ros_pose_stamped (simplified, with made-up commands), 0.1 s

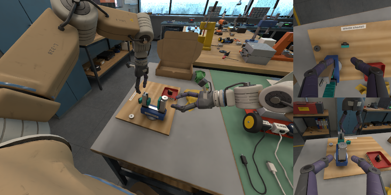R 462 136 166, -7 87 -50, 100 8 0, 46, tips 0 -32 145, 0 31 147. L 483 346 137, -1 0 -100, 99 17 -1, 44, tips 0 30 146, 0 -30 147. Base. Head 34 41. Camera 97 49 500, 62 42 -66, 57 -82 0
right_pose: {position: {x: 0.4619, y: 0.1365, z: 0.1661}, orientation: {x: -0.587, y: -0.636, z: -0.340, w: 0.369}}
right_gripper: {position: 0.0464}
right_thumb: {thumb_x: 0.0000, thumb_y: -0.0317, thumb_z: 0.1455}
right_index: {index_x: 0.0000, index_y: 0.0313, index_z: 0.1467}
left_pose: {position: {x: 0.4830, y: 0.3458, z: 0.1375}, orientation: {x: -0.645, y: -0.764, z: 0.001, w: 0.004}}
left_gripper: {position: 0.0438}
left_thumb: {thumb_x: 0.0000, thumb_y: 0.0304, thumb_z: 0.1459}
left_index: {index_x: 0.0000, index_y: -0.0300, index_z: 0.1467}
base: {forward: 0.0000, left: 0.0000, turn_left: 0.000}
head: {pan: 0.601, tilt: 0.720}

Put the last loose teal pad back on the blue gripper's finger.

right_pose: {position: {x: 0.4622, y: 0.1368, z: 0.1660}, orientation: {x: -0.586, y: -0.636, z: -0.340, w: 0.369}}
right_index: {index_x: 0.0000, index_y: 0.0311, index_z: 0.1467}
left_pose: {position: {x: 0.4919, y: 0.3622, z: 0.0942}, orientation: {x: -0.645, y: -0.764, z: -0.001, w: 0.002}}
left_gripper: {position: 0.0435}
left_thumb: {thumb_x: 0.0000, thumb_y: 0.0303, thumb_z: 0.1460}
left_index: {index_x: 0.0000, index_y: -0.0306, index_z: 0.1466}
base: {forward: 0.0002, left: 0.0000, turn_left: 0.000}
